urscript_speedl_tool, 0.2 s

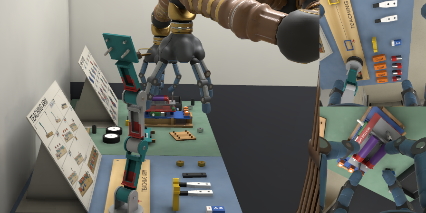R 12 502 2106, 0 100 0, 11 0 99, 66, tips 0 -44 179, 42 0 179, 0 41 179, -43 0 179. L 62 365 1417, 0 100 0, 79 0 61, 195, tips 0 110 179, 110 0 179, 0 -110 179, -110 0 179. Base. Camera 652, 1 27 96, 100 -2 0

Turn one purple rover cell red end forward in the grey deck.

speedl(in_tool([-0.005, -0.007, 0.002, 0.01, 0.04, -0.39]), a=5) # right
rq_move(179) # right
set_thumb([0.000, 0.013, 0.000]) # right
set_index([-0.015, 0.000, 0.000]) # right
set_middle([0.000, -0.015, 0.000]) # right
set_ring([0.015, 0.000, 0.000]) # right
speedl(in_tool([0.000, 0.000, 0.000, 0.00, 0.00, 0.00]), a=5) # left
rq_move(0) # left
set_thumb([0.000, 0.000, 0.000]) # left
set_index([0.000, 0.000, 0.000]) # left
set_middle([0.000, 0.000, 0.000]) # left
set_ring([0.000, 0.000, 0.000]) # left
set_base([0.000, 0.000, 0.00])
